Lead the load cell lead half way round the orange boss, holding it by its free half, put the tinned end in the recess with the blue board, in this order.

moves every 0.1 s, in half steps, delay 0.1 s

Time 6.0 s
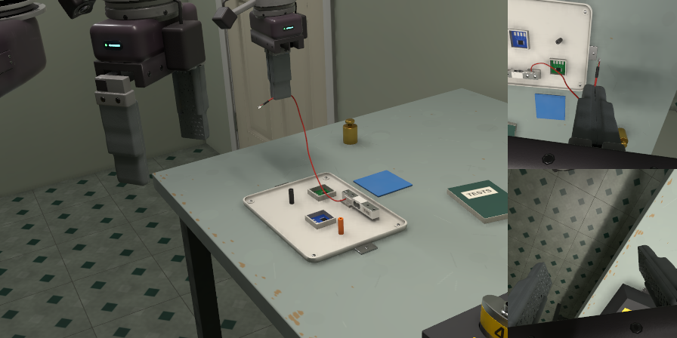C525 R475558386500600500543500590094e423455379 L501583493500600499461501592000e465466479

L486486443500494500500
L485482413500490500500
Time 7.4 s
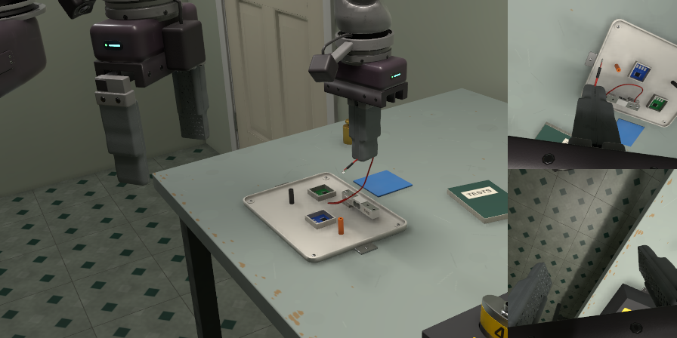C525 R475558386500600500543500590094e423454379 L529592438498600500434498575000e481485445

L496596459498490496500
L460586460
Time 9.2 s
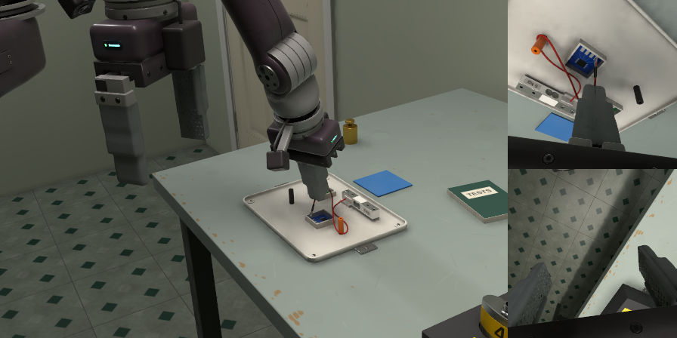C525 R475558386500600500543500590094e423455379 L515614466517595527417499555000e468501453

L511500499
hold
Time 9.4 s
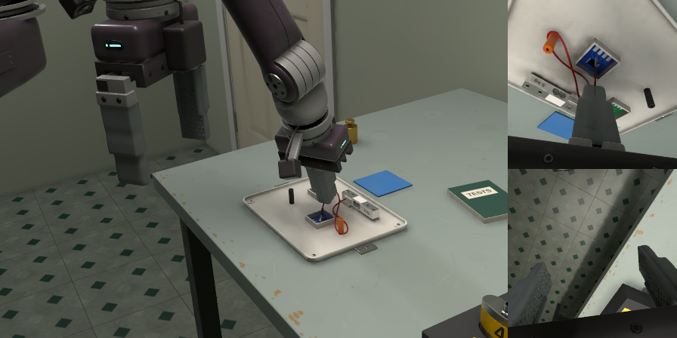C525 R475558386500600500543500590094e423455379 L516615466517594528416499554000e468502452

hold
L498498499501500498500
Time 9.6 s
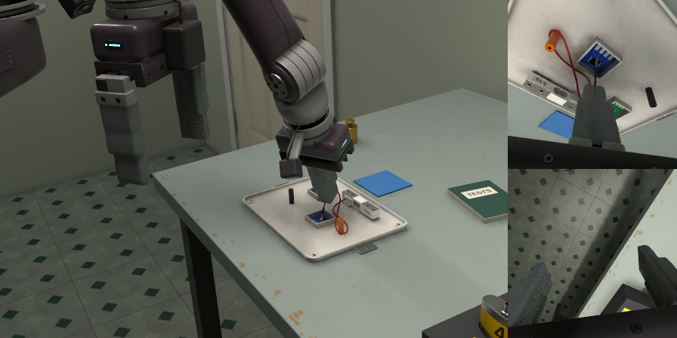C525 R474558386500600500543500590094e423454379 L517615466518594528416500554000e468502452

hold
hold
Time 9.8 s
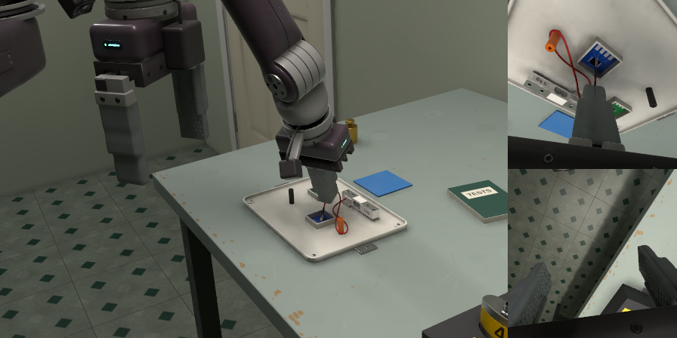C525 R474558386500600500543500590094e423455379 L517615466518594529416500554000e468502452

hold
hold
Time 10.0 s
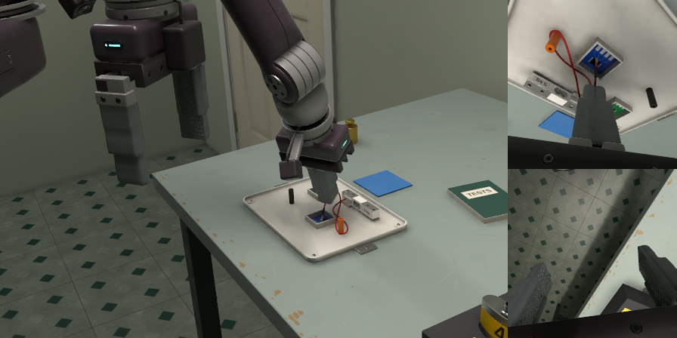C525 R475558386500600500543500590094e423455379 L517615466518594529416500554000e468502452

hold
L497504500
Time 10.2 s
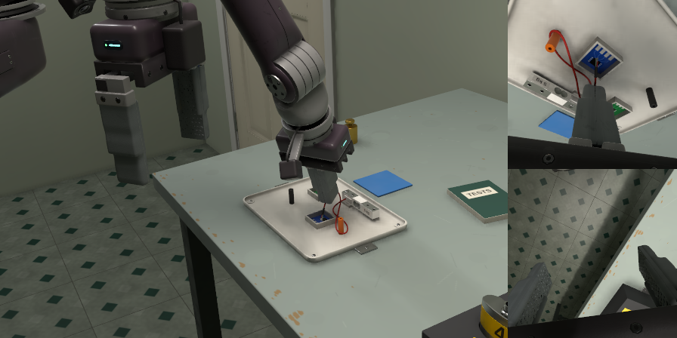C525 R474558386500600500543500590094e423455379 L517615466518594529416500554000e468502452

L494510500501498498500
L494510500
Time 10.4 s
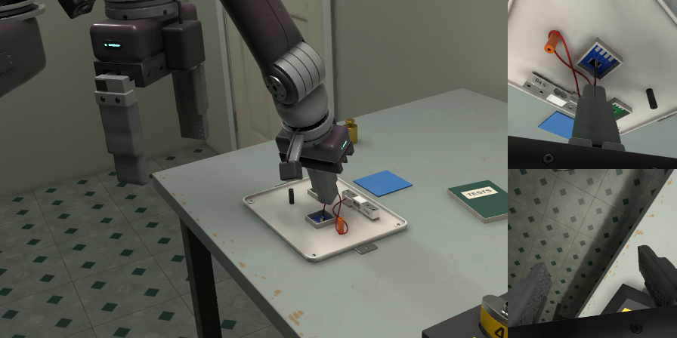C525 R474558386500600500543500590094e423455379 L516616466518594529416500554000e468503452

L496508499
hold
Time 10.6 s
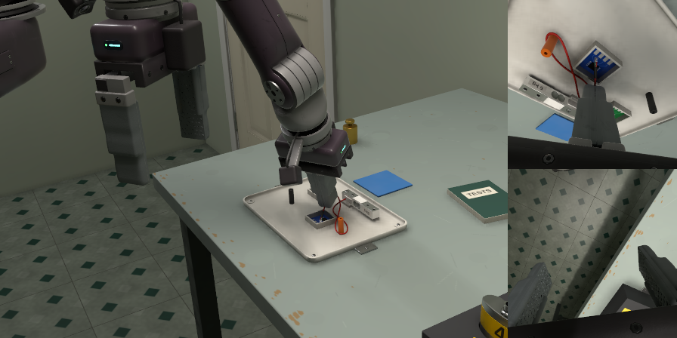C525 R475558386500600500543500590094e423455379 L516617466518594529415500553000e468504452

L497500500
hold
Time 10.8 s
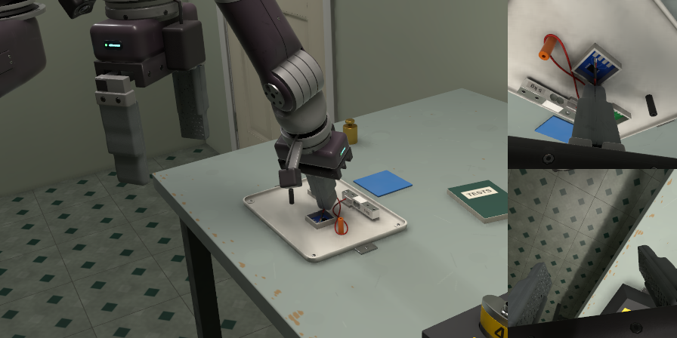C525 R475558386500600500543500590094e423455379 L516617466518594529415500553000e468505452

hold
hold
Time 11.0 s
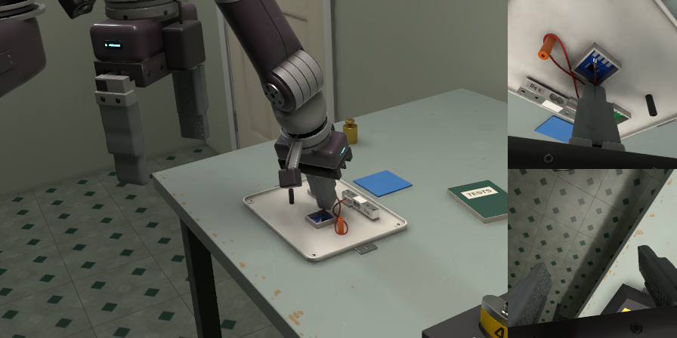C525 R474558386500600500543500590094e423455379 L516617466518594529415500553000e468505452

L498498499501500498517
hold
